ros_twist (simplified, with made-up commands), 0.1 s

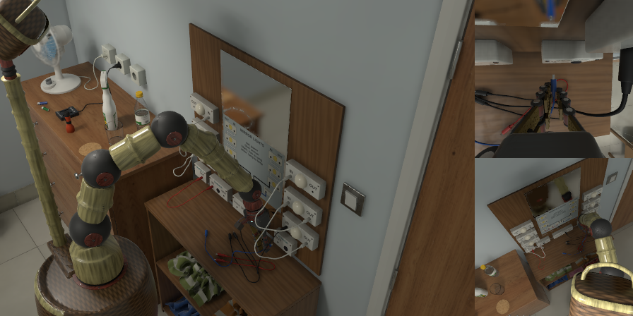R 597 -194 86, 14 -16 -98, 1 -99 16, 10. Base. Camera -300 -1181 1513, 49 63 -60, 79 -62 0

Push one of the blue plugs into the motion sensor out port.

twist: {linear: {x: 0.033, y: -0.009, z: -0.010}, angular: {x: 0.00, y: 0.00, z: 0.00}}
gripper: {position: 0.000}
cmd_vel: {linear: {x: 0.000, y: 0.000}, angular: {z: 0.00}}
